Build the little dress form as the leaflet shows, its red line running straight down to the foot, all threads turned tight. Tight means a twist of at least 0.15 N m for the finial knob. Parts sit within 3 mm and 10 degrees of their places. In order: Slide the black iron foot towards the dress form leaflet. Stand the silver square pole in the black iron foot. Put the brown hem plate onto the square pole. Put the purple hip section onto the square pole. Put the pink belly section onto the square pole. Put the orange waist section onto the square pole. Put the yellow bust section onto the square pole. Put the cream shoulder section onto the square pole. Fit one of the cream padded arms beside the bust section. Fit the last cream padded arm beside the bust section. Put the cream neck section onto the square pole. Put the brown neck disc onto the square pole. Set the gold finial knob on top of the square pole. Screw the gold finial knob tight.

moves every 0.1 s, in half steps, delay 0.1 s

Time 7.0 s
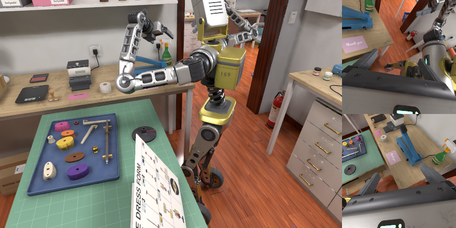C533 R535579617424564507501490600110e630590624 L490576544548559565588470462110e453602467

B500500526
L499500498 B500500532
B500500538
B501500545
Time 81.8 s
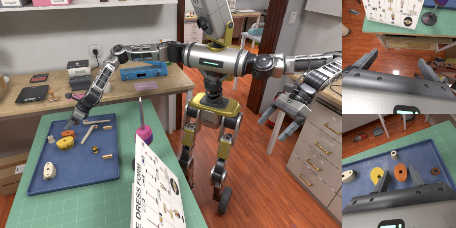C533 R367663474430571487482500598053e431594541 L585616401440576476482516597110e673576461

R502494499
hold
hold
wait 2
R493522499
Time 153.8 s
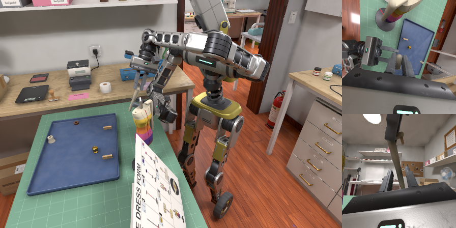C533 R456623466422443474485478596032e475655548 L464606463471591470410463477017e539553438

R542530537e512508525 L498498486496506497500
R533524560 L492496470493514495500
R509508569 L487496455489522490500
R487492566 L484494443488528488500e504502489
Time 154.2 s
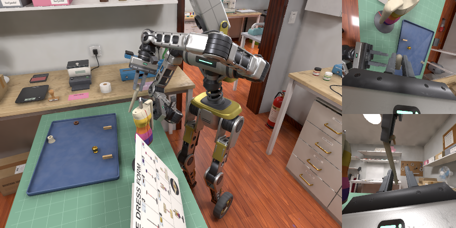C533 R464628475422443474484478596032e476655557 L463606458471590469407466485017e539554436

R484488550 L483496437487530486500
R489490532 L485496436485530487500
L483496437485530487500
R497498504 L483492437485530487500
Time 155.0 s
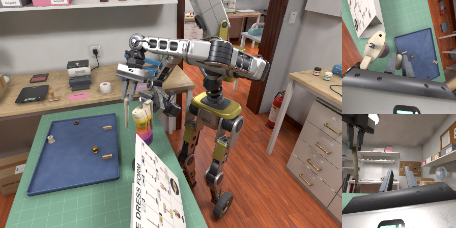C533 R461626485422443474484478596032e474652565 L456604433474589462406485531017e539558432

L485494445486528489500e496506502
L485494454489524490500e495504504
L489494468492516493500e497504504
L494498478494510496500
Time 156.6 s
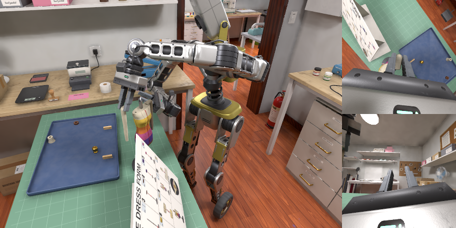C533 R461626485422443474484478596032e474653564 L458603415472587458417500555017e544559426

L524506504
L512504506
hold
hold
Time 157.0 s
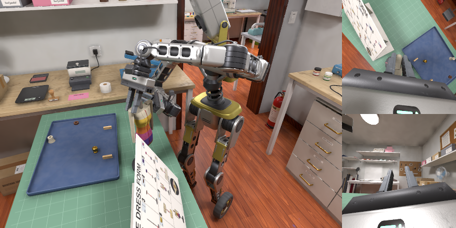C533 R461626485422443474484478596032e474653564 L464604414473587459416500555017e549558422

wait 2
L498502501
L498506501
hold
L500506500
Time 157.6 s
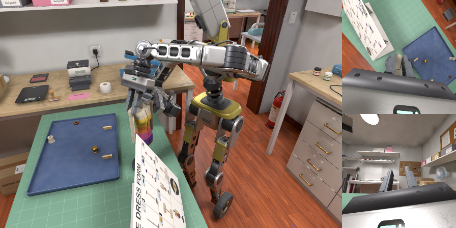C533 R461626485422443474484478596032e474653564 L464604414473587459416500555017e549558422

hold
L500504500
L500504500
L500506500
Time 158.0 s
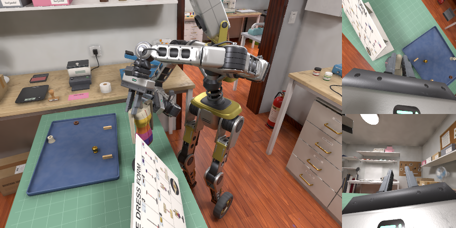C533 R461626485422443474484478596032e474653564 L464605414473587459416500555017e549559422

L499508498e501496502
L499510498
L497508499
L499510498
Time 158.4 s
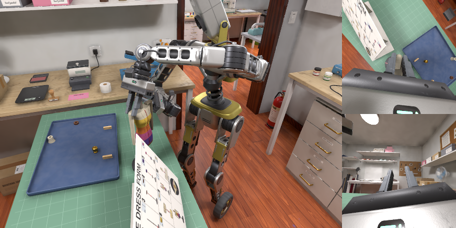C533 R461626485422443474484478596032e474653564 L463607414473587459416500555017e549558422

L499510498
L499510498
hold
L500500500
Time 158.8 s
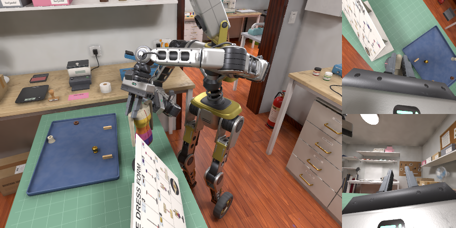C533 R461626485422443474484478596032e474652564 L463608414473587459416500555017e549559422

hold
hold
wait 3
L500500500500500500514
hold
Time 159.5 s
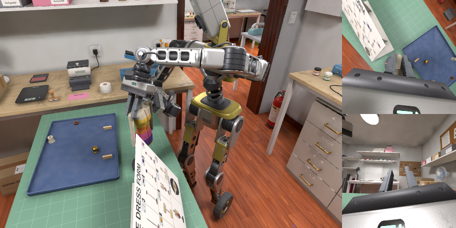C533 R461626485422443474484478596032e474653564 L463608414473587459416500555030e549559422

hold
hold
hold
hold
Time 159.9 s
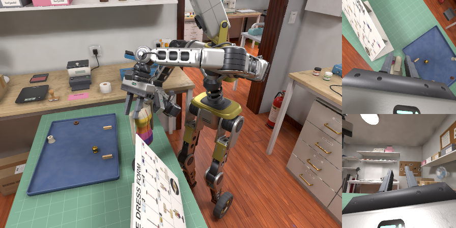C533 R461626485422443474484478596032e474653564 L463608414473587459416500555031e549559422

hold
hold
hold
R508484503500500500503 L507478510
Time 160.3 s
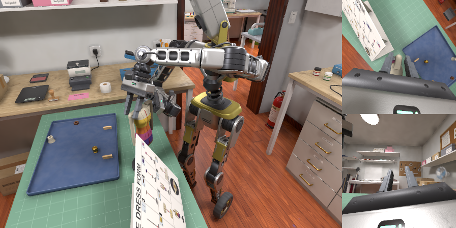C533 R461626485422443474484478596032e474653564 L463608414473587459416500555031e549559422

R519468507500500500509 L515452522
R530452512 L531438541
R535442512500500500505 L548438555
R535440512 L574452544e556456491
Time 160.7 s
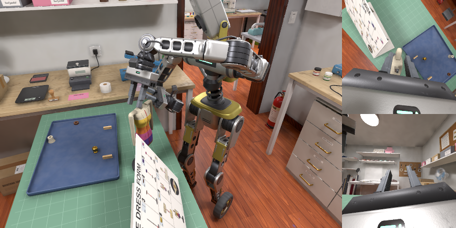C533 R465618487422443474484478596046e474653565 L468598420473587459417500555031e551555423

R533444513500500500503 L596470525
R528456509 L607484511
R520470506 L610492503
R508484503 L610500494
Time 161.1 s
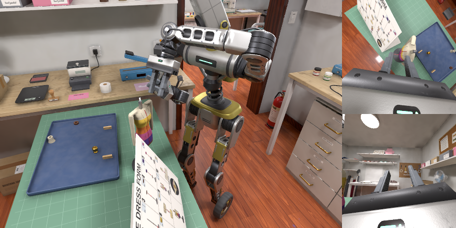C533 R472607489421444474484478596049e477655562 L491592426472587459417500555031e571547416

R503494501 L611506487e602504471
L610514481e606512476
L608520475
L603526466
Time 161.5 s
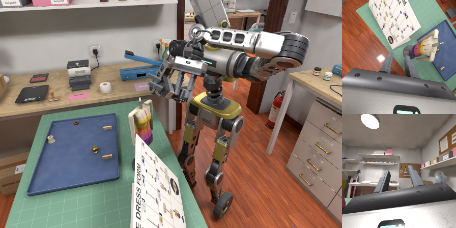C533 R473606489422444474484478596049e478655562 L512594423472587459417499555031e588549412

L600532459
L596538454
L590542452
L586544448e606572514
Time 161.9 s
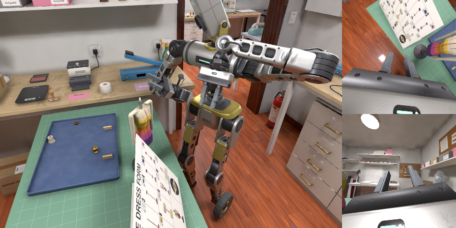C533 R473606489422443474484478596049e478655562 L536602413472587459417499555031e617565409

L582548443
L575548444
L567548446
L550540456
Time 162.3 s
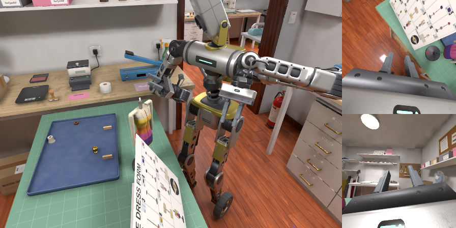C533 R473606489422443474484478596049e478655562 L552612401472587459417500555031e637581415

L535530468
L518516482
hold
hold
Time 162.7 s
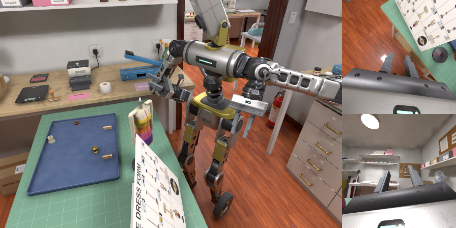C533 R473606489422443474484478596049e478655562 L557616396473587459417500555031e642587419

hold
hold
B500500501
B500500508
B500500520
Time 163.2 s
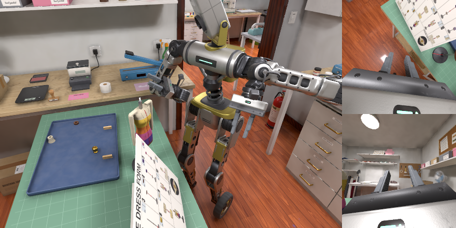C533 R473606489422444474484478596049e477655561 L558616396473587459416500554031e643586419

L502500499 B500500535
R501500497 B500500549
B500500559
L502500499 B500500566
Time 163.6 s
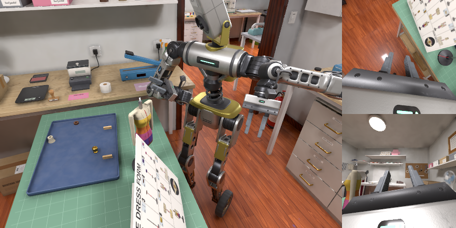C533 R478606477426443463471478593049e473655549 L575616397479587455409500542031e656586432

B500500571
B500500573
B500500571
B500500565
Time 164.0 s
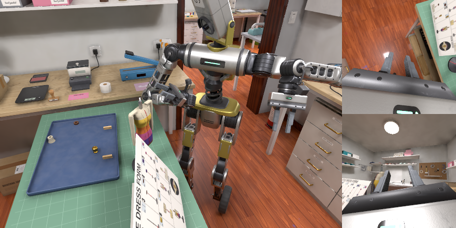C533 R490606460436443448451478585049e469655530 L602616403489587452402500522031e673587455

B500500556
B500500545
L498500501 B500500533
B500500519
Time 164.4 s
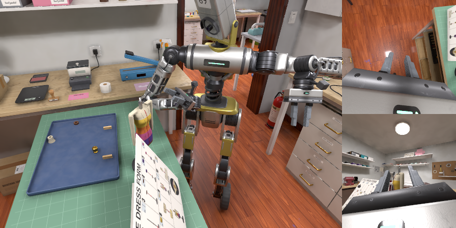C533 R499606451444443440440478577049e468655517 L618616410496587451400500508031e682587472

R498500501 L497500499
hold
R498500501
hold
